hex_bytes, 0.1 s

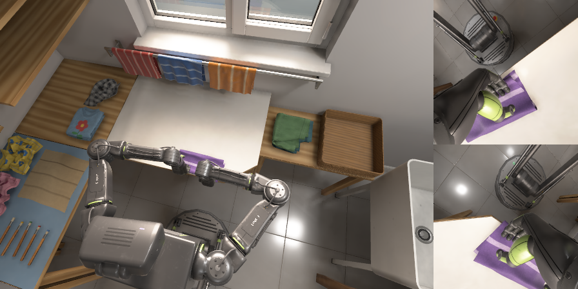R -84 1056 292, 16 74 65, -20 67 -71, 29, tips 15 25 124, 21 68 126, 4 68 126, -12 69 122, -28 70 109. L -251 1056 358, 17 74 65, 19 -67 72, 28, tips 15 -25 124, 21 -68 125, 4 -69 126, -12 -69 122, -27 -71 109. Base. Camera 1887, -6 92 39, 100 7 0

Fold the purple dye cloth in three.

80080A7FD800800800AE08008008008008008008008008008008008008008008008057E37E6800800800B1C800800800800800800800800800800800800800800800800800800
